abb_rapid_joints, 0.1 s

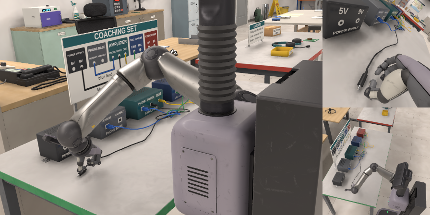R joints 113 14 47 93 85 83 -17, 538 -93 18, 26 2 -97, 8 -100 0, 6, tips 14 26 89, 15 52 89, 5 36 61, -8 34 54. Torso joints 677. Base. Camera -221 544 546, 55 -76 -34, -82 -57 -6
MoveAbsJ [113.4,13.9,47.2,92.7,85.3,83.2,-16.6], vmax, fine, tool0;
g_MoveTo 6.0;
Set_thumb [14.5,25.6,88.6];
Set_index [15.4,52.0,89.0];
Set_middle [5.3,36.5,61.3];
Set_ring [-8.2,33.9,54.4];
Set_torso [677.3];
Set_base [0.0,0.0,0.0];

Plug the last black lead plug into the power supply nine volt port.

MoveAbsJ [117.9,19.5,45.1,101.6,76.3,75.0,-26.4], vmax, fine, tool0;
g_MoveTo 0.0;
Set_thumb [14.7,27.8,87.8];
Set_index [15.7,49.8,88.1];
Set_ring [-8.2,33.9,54.3];
Set_base [-0.1,-0.2,0.0];
